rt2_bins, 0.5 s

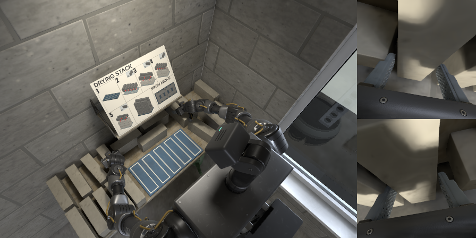R 690 -394 777, 63 0 -78, 0 100 0, 69. L 690 174 785, 63 0 -78, -2 100 -1, 68. Base. Camera 29 297 2068, 38 -41 -83, -67 -74 5

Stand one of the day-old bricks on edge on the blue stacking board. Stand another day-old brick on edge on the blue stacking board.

0 128 128 127 128 128 128 95 128 128 122 128 128 128 96 128 128 128
